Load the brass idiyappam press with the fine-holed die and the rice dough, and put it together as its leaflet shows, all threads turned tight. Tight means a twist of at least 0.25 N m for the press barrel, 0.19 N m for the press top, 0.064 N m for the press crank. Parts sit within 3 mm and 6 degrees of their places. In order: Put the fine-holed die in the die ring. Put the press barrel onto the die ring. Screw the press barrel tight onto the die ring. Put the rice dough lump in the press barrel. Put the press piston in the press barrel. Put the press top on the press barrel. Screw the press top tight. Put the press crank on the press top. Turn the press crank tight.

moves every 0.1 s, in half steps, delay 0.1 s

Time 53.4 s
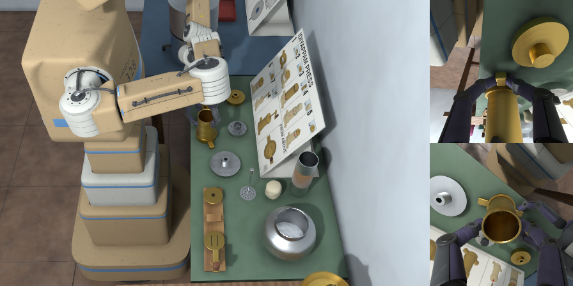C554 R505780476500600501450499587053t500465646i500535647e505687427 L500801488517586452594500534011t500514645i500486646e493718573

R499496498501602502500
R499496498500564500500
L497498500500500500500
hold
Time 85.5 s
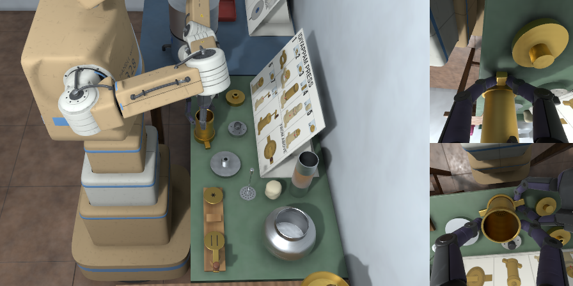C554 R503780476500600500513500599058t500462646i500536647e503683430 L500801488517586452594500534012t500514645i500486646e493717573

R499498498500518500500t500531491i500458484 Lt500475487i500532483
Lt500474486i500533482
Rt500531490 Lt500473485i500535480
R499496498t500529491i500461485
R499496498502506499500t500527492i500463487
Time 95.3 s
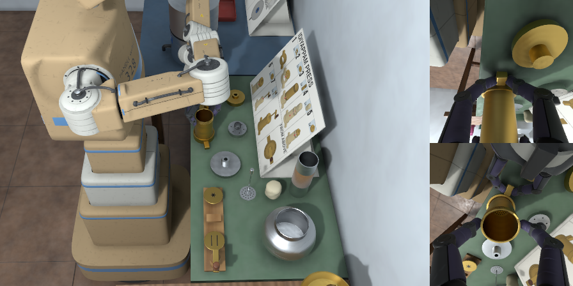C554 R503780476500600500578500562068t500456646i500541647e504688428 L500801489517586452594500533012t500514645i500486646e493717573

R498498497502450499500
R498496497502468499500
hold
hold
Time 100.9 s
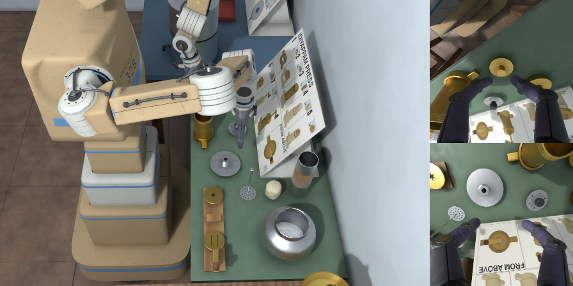C554 R536773449505600505498495600069t500457646i500542646e506676405 L502789507527595485548500588028t500523646i500478647e501700562

R563514409500434490500e502524444
R555516402497434490500e501536436
R546520403497438490500e498538442
R542522411499444491500e498534452 L497498500
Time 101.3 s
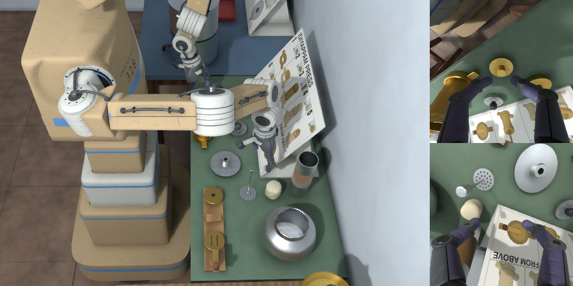C554 R549776431508599508456497590069t500457646i500542646e506680394 L502789507527595485548500588028t500523646i500478647e501700562

R527528441498462494500e501532477
R510534473499480496500
R501520492
hold
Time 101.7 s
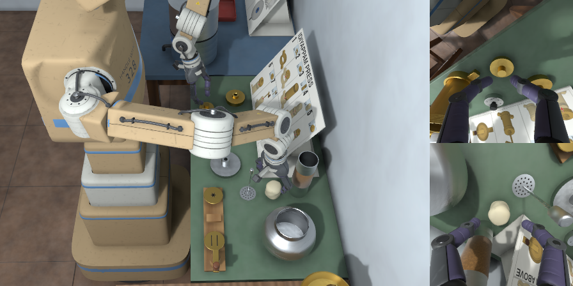C554 R555784417509599510431499572069t500457646i500542646e505687387 L502789507526595485548500588028t500523646i500478647e501700562

R496498501499500498500
hold
hold
hold
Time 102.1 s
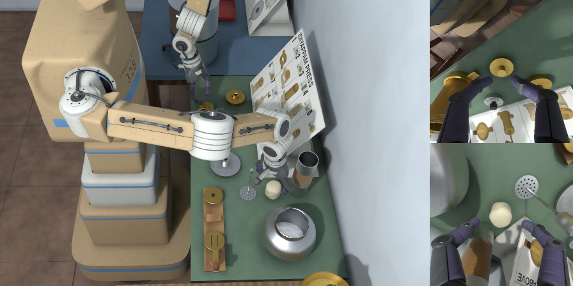C554 R555784417510599510431500572069t500457646i500542646e505687387 L502789507527595485548500588028t500523646i500478647e501700562

R498496504
R496496505 L497496502
hold
hold
hold
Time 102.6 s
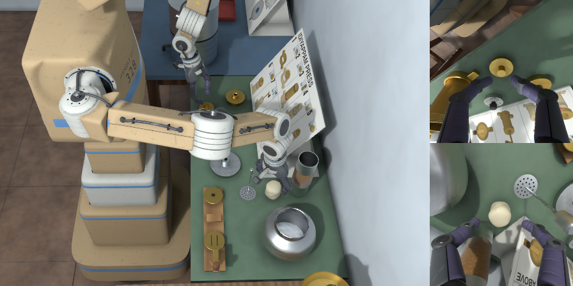C554 R555784418510599510431500572069t500457646i500542646e505687387 L502789507527595485548500588028t500523646i500478647e501700562

R501518502
R503538505
R503544505e505548521
R503542505
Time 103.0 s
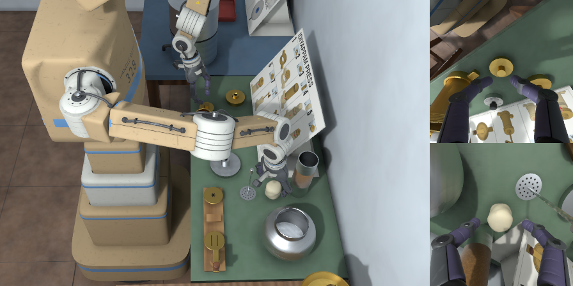C554 R556790418510599510431500572069t500457646i500542646e506690389 L502789507527595485548500588028t500523646i500478647e501700562

R501536502
R498526501
R500510503
R498500501
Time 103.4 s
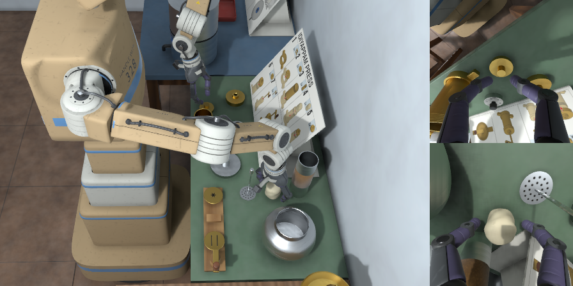C554 R557798419510599510431500572069t500457646i500542646e506698393 L502789507527595485548500588028t500523646i500478647e501700562

hold
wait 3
R497496500t500512500i500488500
R499496498500498500500
Rt500512500i500488500
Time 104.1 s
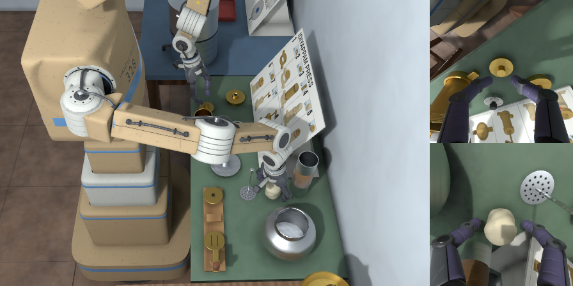C554 R557798419510599510431500572065t500459646i500541646e506698392 L502789507527595485548500588028t500523646i500478647e501700562

Rt500512500i500488500
Rt500502500i500499500
Rt500502499i500495499
hold
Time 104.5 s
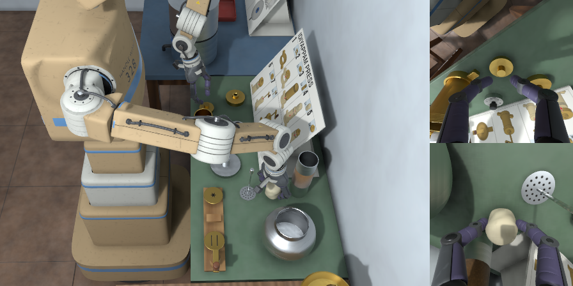C554 R557797418510599510430500571044t500470646i500530647e506698393 L502789507527595485548500588028t500523646i500478647e501700562

Rt500505499i500492499
R497492500i500493499
R497474500
R496452501
R492436506
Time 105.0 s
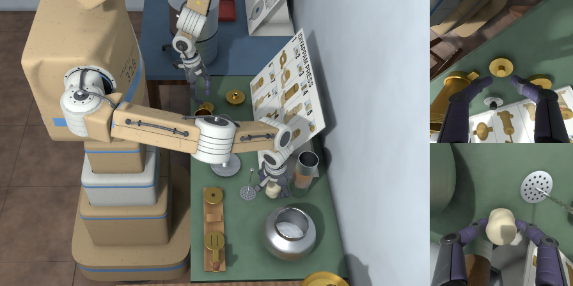C554 R557794418510599510430500571042t500471646i500529647e506697392 L502789507526595485548500588028t500523646i500478647e501700562

R487430512
R475430523 L498498501
R461438535
R444448552
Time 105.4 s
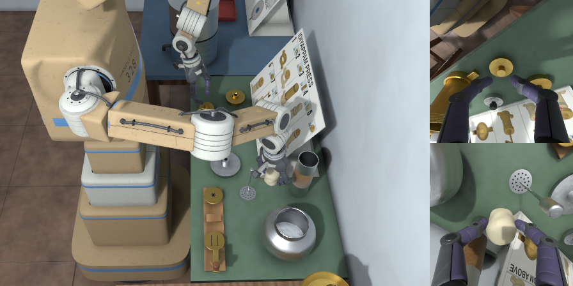C554 R552778423511599510430500571041t500471646i500529647e505685387 L502789507526595485548500588028t500523646i500478647e501700562

R432462566501498502500
R423468575e502478523
R421472576
R423474577
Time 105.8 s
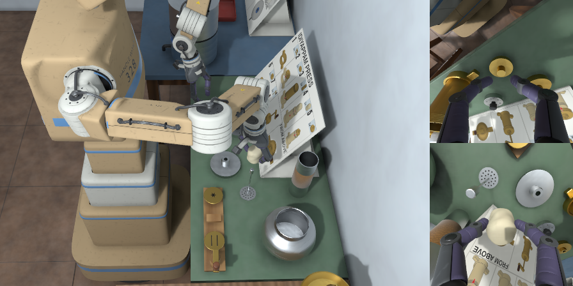C554 R539772437511599510430500571040t500471646i500528647e505681388 L502789507526595485548500588028t500523646i500478647e501700562

R421476579500498503500
R421476576
R420474577500498500500
R423476575
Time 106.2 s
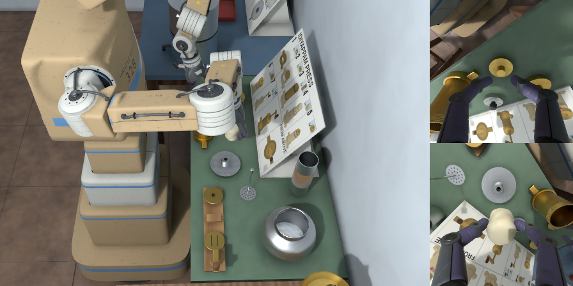C554 R521767457510599510429501570040t500471646i500528647e506677401 L502789507526595485548500588028t500523646i500478647e501700562

R423476575501498502500t500505499i500494499
R427478570e491484573
R432484563e485478572
R453504544e486486556
